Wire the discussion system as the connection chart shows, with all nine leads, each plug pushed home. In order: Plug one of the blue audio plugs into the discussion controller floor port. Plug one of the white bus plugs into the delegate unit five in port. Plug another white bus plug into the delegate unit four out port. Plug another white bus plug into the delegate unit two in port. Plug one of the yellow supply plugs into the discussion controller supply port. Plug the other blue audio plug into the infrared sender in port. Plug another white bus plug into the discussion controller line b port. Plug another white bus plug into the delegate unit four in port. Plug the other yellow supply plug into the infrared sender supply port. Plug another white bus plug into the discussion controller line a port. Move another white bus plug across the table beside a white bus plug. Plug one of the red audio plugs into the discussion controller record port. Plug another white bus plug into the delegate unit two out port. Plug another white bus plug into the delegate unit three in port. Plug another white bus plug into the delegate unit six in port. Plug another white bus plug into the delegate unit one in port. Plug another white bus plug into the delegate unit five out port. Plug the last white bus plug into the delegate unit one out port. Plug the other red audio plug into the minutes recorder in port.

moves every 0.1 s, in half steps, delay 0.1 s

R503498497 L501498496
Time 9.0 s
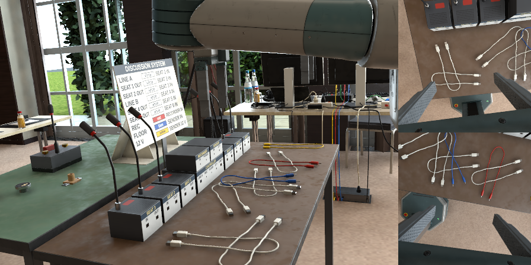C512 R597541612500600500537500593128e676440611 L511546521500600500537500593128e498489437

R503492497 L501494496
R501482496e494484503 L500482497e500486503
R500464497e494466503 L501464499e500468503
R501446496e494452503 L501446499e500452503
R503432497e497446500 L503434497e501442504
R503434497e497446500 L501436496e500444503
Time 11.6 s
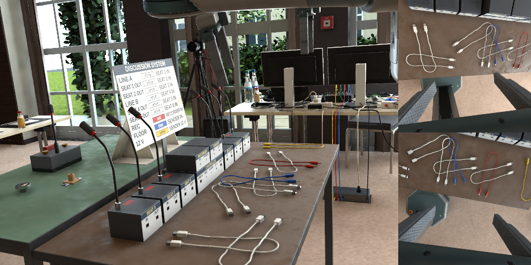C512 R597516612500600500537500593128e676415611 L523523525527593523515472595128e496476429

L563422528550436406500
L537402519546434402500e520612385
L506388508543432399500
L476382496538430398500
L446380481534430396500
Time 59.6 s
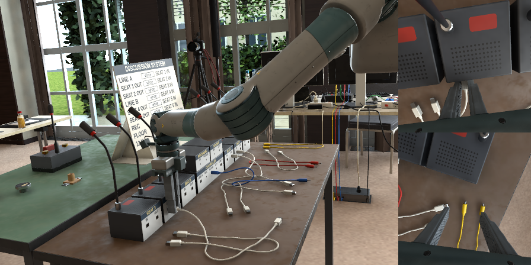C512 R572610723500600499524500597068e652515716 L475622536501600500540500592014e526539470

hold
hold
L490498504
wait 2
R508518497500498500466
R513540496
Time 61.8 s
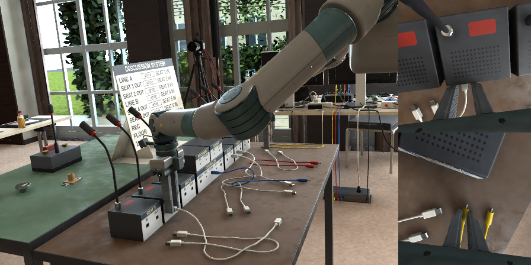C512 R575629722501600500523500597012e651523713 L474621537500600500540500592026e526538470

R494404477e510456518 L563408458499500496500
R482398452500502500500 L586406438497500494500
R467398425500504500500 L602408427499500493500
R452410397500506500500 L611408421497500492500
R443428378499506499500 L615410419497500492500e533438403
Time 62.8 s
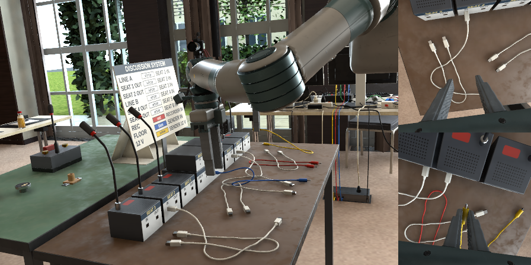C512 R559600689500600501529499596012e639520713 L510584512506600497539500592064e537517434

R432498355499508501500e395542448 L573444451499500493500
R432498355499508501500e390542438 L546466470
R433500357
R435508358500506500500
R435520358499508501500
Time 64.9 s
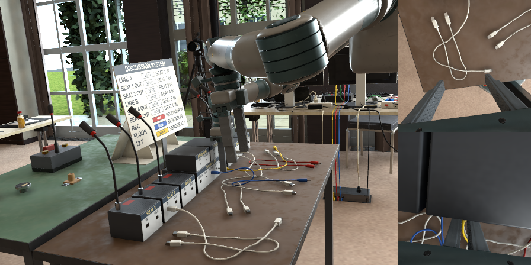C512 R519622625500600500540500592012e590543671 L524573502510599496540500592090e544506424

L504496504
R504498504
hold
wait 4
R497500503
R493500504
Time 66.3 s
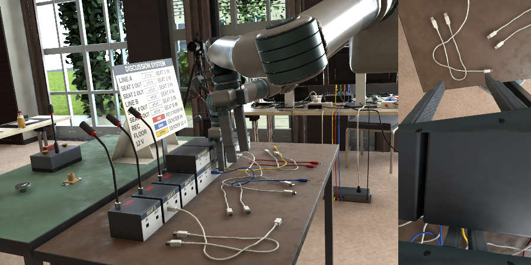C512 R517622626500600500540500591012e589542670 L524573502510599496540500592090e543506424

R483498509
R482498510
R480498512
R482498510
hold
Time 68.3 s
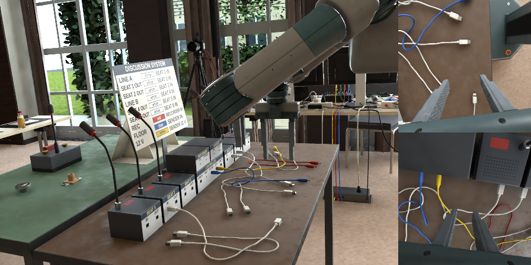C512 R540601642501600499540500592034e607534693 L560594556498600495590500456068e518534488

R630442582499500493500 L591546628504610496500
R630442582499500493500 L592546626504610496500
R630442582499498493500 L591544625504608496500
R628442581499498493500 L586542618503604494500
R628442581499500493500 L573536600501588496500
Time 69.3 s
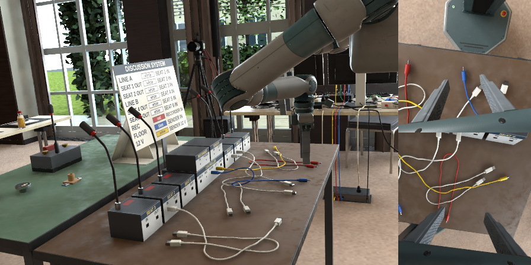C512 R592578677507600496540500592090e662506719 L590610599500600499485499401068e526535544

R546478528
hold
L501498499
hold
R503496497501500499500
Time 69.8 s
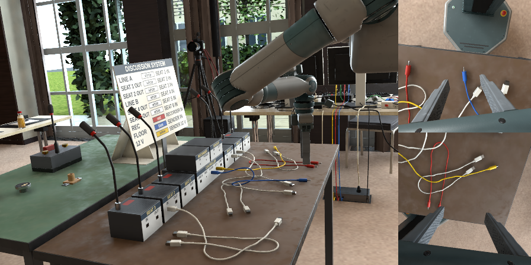C512 R602573683509599496540500592090e673498719 L590610599500600500485500401068e526535544

hold
hold
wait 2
L500498497
R500498494 L500500494
hold
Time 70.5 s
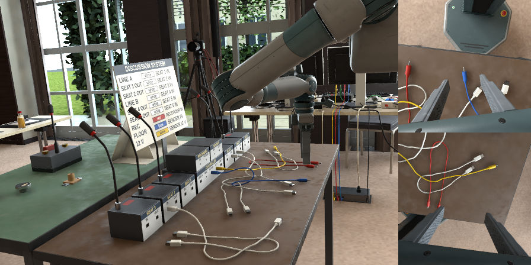C512 R602573683510599496540500592090e673498719 L590610599500600500485500401068e526535544

R500498494 L500500494
hold
L500498497
hold
hold
L494518500500502500466
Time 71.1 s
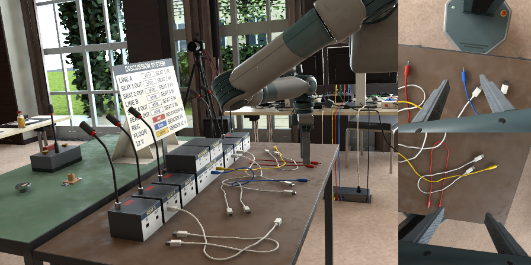C512 R602573683510599496540500592090e673498719 L590610598500600500485500401068e526535544

L489540503501506501500
L486564503
L487576502501506501500
L492576500
L496566499
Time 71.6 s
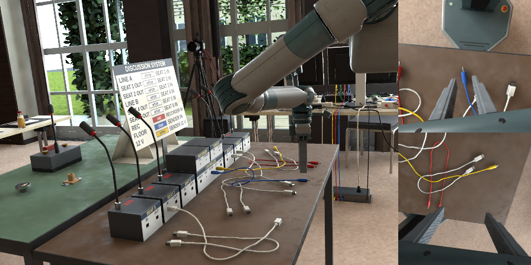C512 R602573683510599496540500592090e673498719 L587620599500600500482500402034e527538542

L500550497
L500534500
L501518499
L501508499501500499466
hold
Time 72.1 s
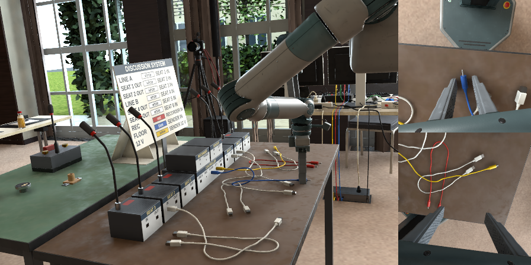C512 R602573683510599496540500592090e673498719 L587629599499600500481500402034e529542541

hold
hold
R503498500 L503496497
R509498514 L517478494
R516498532 L532458493
R525498552 L544432490
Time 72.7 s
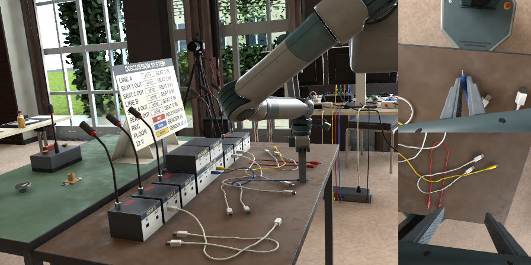C512 R602573683510599496540500592090e673498719 L588629599500600500481500402012e529542540

R530498563 L547414490499498501500
R529498559 L533402498499488501500
R523498548 L511402511500474500500
R514498528 L479426536500444500500
L450456557499414499500
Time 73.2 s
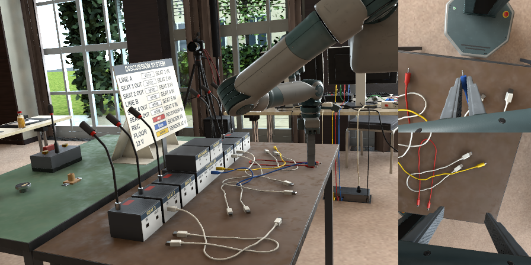C512 R607573695510599496540500592090e682491719 L595612599500600501487501401012e529539546

L432478573499394499500
L425488580500384500500
L423492582501382501500
L422494577500382503500
L417494567500382503500
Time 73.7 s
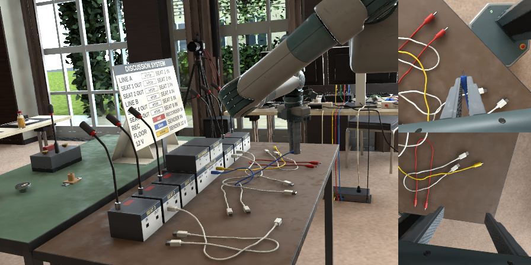C512 R608573697510599496540500592090e683490718 L582606614501600499556499417012e531542546

L413494555500382503500
L404494538503382503500
L397496520503382503500
R500496497 L388496500501382501500
L385498486501382501500
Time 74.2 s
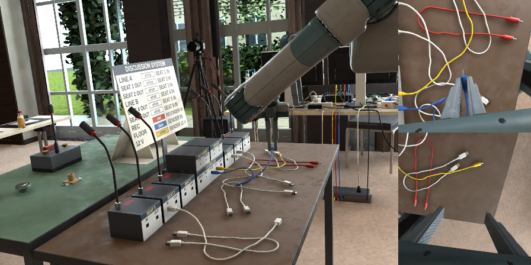C512 R608573697510599496540500592090e683490718 L563605625500600499599500488012e535546545

L381498476499382501500
L379500475500382503500
L382500475499386501500e495508473
L387500479500394503500e494502480
L398502490501418501500
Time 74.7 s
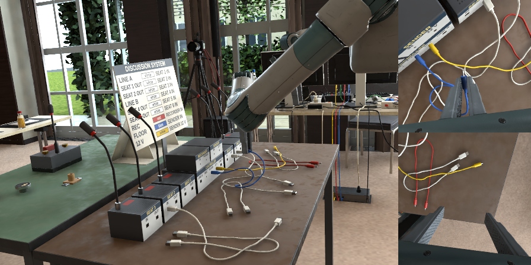C512 R608573697510599496540500592090e683490718 L538605622501600499574500567012e535550538

L411506500501444501500
L429506509501470501500
L448504513500486503500
L468500510
hold
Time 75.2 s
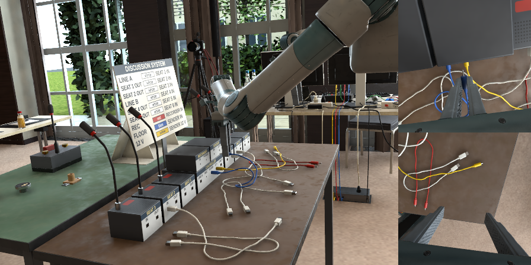C512 R608573697510599496540500592090e683490718 L521606622501600500541500591012e533548538

hold
hold
hold
L499500499
L494500500
L490500502
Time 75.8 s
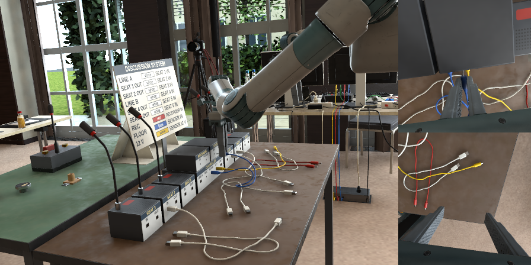C512 R608573697510599496540500592090e683490718 L518606623500600500541500591012e533547539

L489498503
L489498503
L489498503
L486498503
L482498504
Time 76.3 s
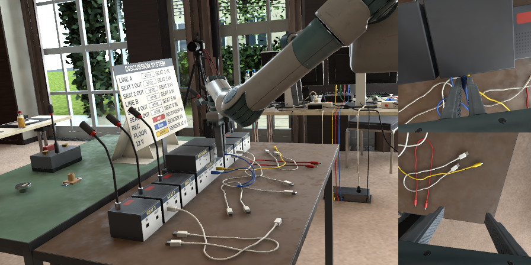C512 R608573697510599496540500592090e683490718 L517606624500600499541501591012e533546541

L479500507
L480500509
L482500507
L480500509
L480500509
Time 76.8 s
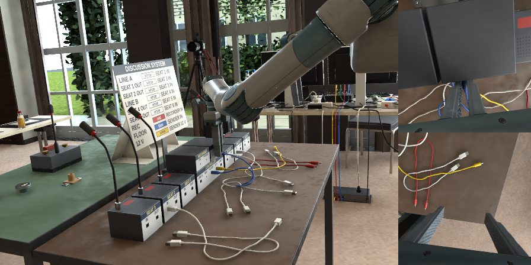C512 R608573697510599496540500592090e683490718 L514606624501600499541501591012e532545542

hold
hold
hold
L494500503
L500500500503500503514
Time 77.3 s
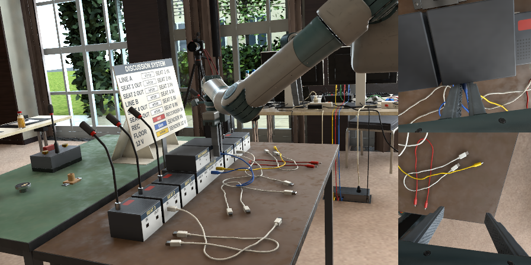C512 R608573697510599496540500592090e683491718 L513606625501600498541501591012e532544543

hold
hold
L504498496
L504494496
L508472494
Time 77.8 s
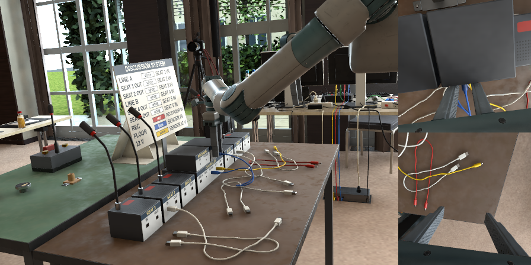C512 R608573697510599496540500592090e683490718 L513606625500600499541501591026e532545542

L514450491501506499509
L528444486501530499500
L542456474500558500500
L555478467500584500500e477488469
L560496464499600499500e477488466
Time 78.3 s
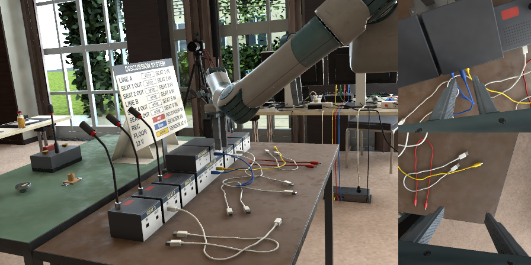C512 R608573697510599496540500592090e683490718 L518598623500600500558500581035e530544539

L563508464499608499500
L565512462499612499500
L565512462499612499500
L565512462499612499500
L565512462499612499500
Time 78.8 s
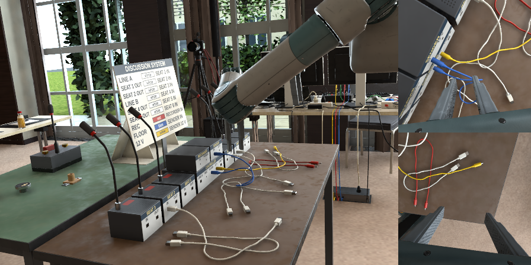C512 R608573697510599496540500592090e683490718 L531600615499600500599501516035e526542532

L565512462500612500500
L563512461501612499500
L563514461500612497500
L563514461499612499500
L565512462499612499500
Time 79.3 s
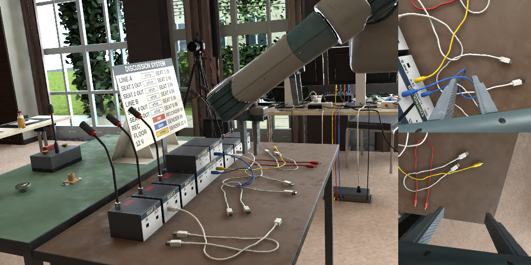C512 R608573697510599496540500592090e683490718 L544603608499600500579501439035e522539526

L565512462500612500500
L565512462500610500500
L563512464500610500500
L563512464499610499500
L565512462499612499500
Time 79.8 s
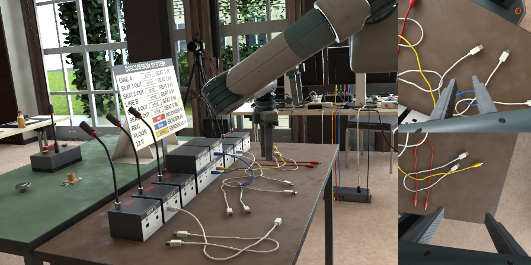C512 R608573697510599496540500592090e683490718 L557606601499600501510501401035e519535525

L565512462499612499533
L562512462499610499500
L559510465499602499500
L549510470499586499500
L536506477500566497500
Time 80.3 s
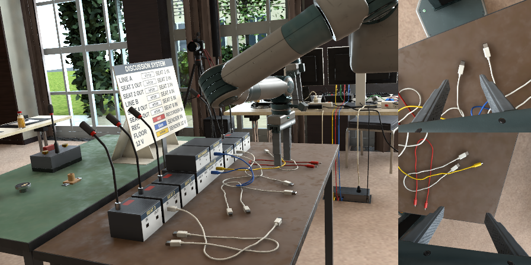C512 R608573697510599496540500592090e683490718 L570609594499600500437500423068e517530529

L522504486501540499500
L511500491
L504500496500506500500
hold
hold
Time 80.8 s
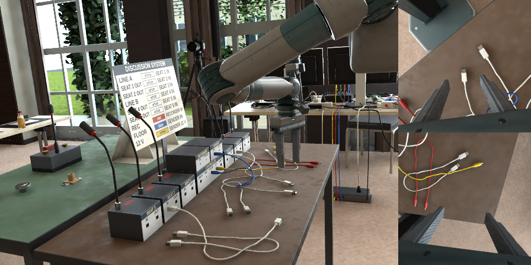C512 R608573697510599496540500592090e683490718 L574610592500600501420500440068e516528531

hold
L497516506500504500467
L493538513500508500500
L492564517500510500500
L492578514500508500500
L494576509
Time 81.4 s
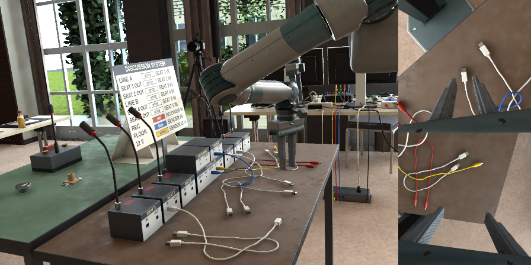C512 R608573697510599496540500592090e683490718 L573615594500600500418500442035e518529532

L497566503
L500550500
L501536499
hold
L501508496500502500466
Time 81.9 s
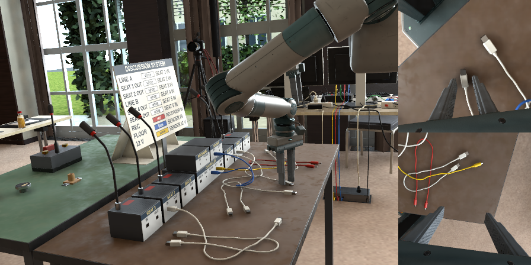C512 R608573697510599496540500592090e683490718 L572628595500600500417500444035e521536532

hold
hold
hold
L501494499
L501474499
L500446500501498501500
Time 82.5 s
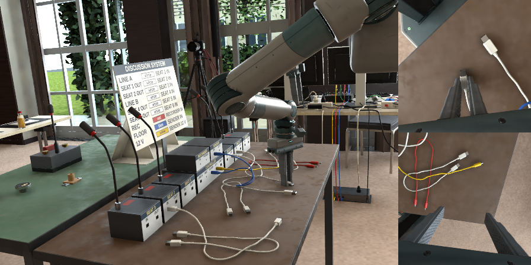C512 R608573697510599496540500592090e683490718 L572629595500600500417500445014e522536532

L496422501501488501500
L490414507500472500500
L480428517500444500500
L471450527500418500500
L464470534500400500500
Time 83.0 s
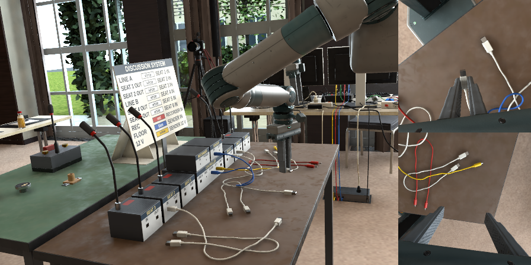C512 R608573697510599496540500592090e683490718 L571616596500600500426500433014e518531532

L459480536500390500500
L458488537500388500500
L458494537500386500500
L459498539501386501500
L459498539500386503500
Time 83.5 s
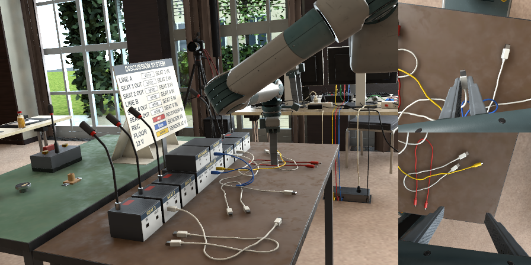C512 R608573697510599496540500592090e683490718 L562612604501600500494500400014e521536530

L459498539500386503500
L458498537501386501500
L457500539501386501500
L459500539500386500500
L458498537500386500500
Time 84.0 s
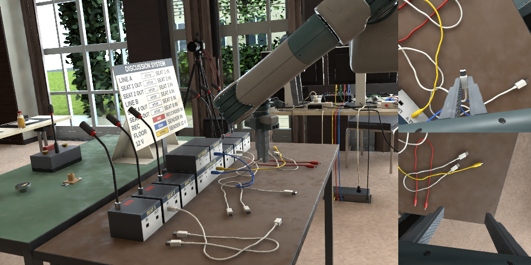C512 R608573697510599496540500592090e683490718 L553612613500600500569500428014e527544532

L458498537500386503500
L459498539500386503500
L459500539500386503500
L459502539501386501500e534518536
L458504537501386501500e533516538
